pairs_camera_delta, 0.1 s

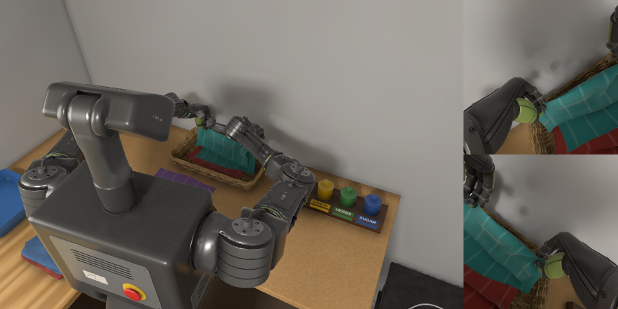R 58 -32 1343, 7 64 76, 40 -72 57, 0, tips 16 43 122, 21 57 125, 5 58 124, -13 54 121, -28 56 110. L -102 -104 1428, 16 66 73, -52 69 -51, 0, tips 16 -46 122, 21 -58 125, 3 -53 124, -13 -51 122, -27 -53 109. Base. Camera 971, -5 -75 -66

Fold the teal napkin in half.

R: position x=-6 y=-3 z=-17 rotation rx=-1.4 ry=-0.4 rz=+0.6 thumb thumb_x=+2 thumb_y=+16 thumb_z=-7 index index_x=+0 index_y=-10 index_z=-4 middle middle_x=+0 middle_y=-5 middle_z=-2 ring ring_x=+0 ring_y=+1 ring_z=+0 little little_x=+0 little_y=+0 little_z=+0 | L: position x=-9 y=-4 z=-23 rotation rx=-1.4 ry=-0.4 rz=+0.6 thumb thumb_x=+1 thumb_y=-13 thumb_z=-5 index index_x=+0 index_y=+13 index_z=-5 middle middle_x=+1 middle_y=+4 middle_z=-2 ring ring_x=+0 ring_y=+0 ring_z=+0 little little_x=+0 little_y=+0 little_z=+0
